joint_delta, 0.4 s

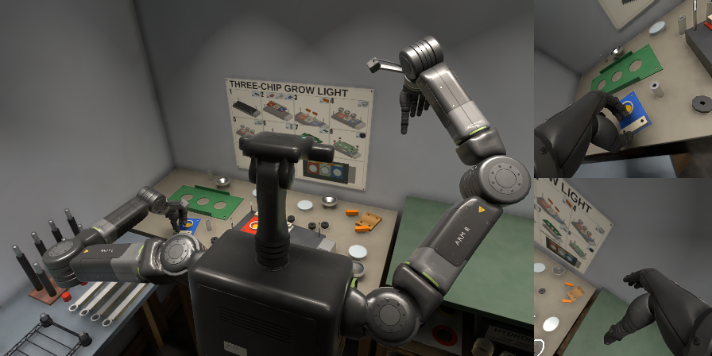R joints 132 29 -75 69 -98 102 -141, 561 -180 466, 0 0 -100, 100 0 0, 96, tips 15 -12 123, 21 106 124, 4 106 125, -13 107 122, -28 104 102. L joints 126 108 -121 112 66 -54 25, 390 536 47, 0 0 -100, -97 -23 0, 27, tips 15 -26 124, 24 -68 125, 6 -68 125, -10 -40 66, -22 -39 59. Torso joints 190. Base. Camera -407 -222 896, 76 37 -54, 39 -92 -7

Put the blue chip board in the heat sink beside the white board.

L495498490501491513509501t500500500i500500500m500500500r500500500l500500500 B500500500
